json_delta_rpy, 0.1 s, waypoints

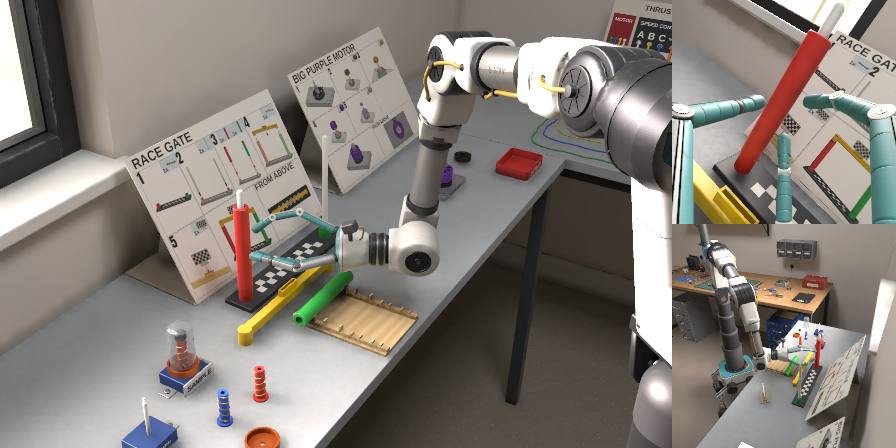R 354 -706 124, 93 -36 -2, -36 -93 0, 47, tips 0 -30 199, 26 15 200, -26 15 199. Base. Camera 631 589 957, -27 -82 -51, -95 31 1

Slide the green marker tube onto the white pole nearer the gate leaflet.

{"arm": {"position": {"x": -39.2, "y": 20.2, "z": 18.2}, "rotation": {"roll": 10.4, "pitch": 0.1, "yaw": -7.6}, "thumb": {"thumb_x": 0.0, "thumb_y": -0.1, "thumb_z": 0.0}, "index": {"index_x": 0.1, "index_y": -0.2, "index_z": 0.0}, "middle": {"middle_x": 0.1, "middle_y": -0.2, "middle_z": 0.0}}, "base": {"forward": 0.0, "left": -0.1, "turn_left": 0.0}}
